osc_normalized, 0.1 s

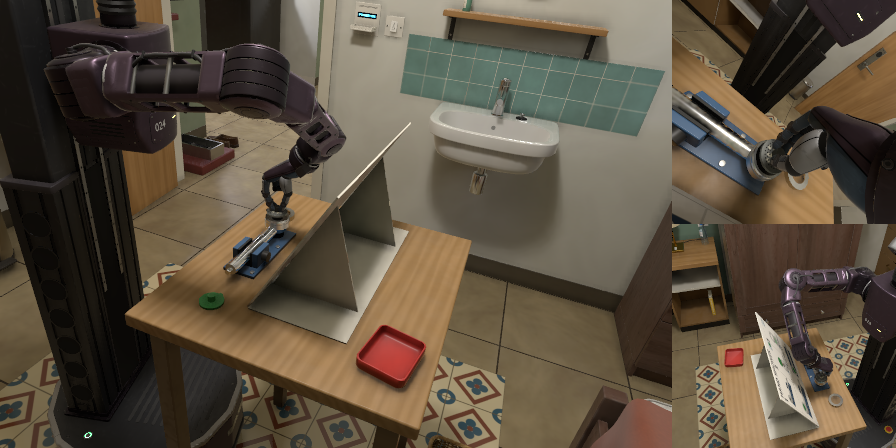R 357 -2 882, 1 1 -100, -96 29 0, 7, tips 13 29 105, 20 47 105, 6 50 106, -8 35 50, -18 34 45. Base. Camera 541 -871 1356, -5 87 -50, 99 11 9

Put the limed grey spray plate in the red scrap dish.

[-0.003, -0.037, 0.056, 0.059, -0.050, -0.035, 1.00, 0.000, 0.000, 0.000, 0.000, 0.000, 0.000, 0.000, 0.000, 0.000, 0.000, 0.000, 0.000, 0.000, 0.000, 0.000, 0.000, 0.000, 0.000]
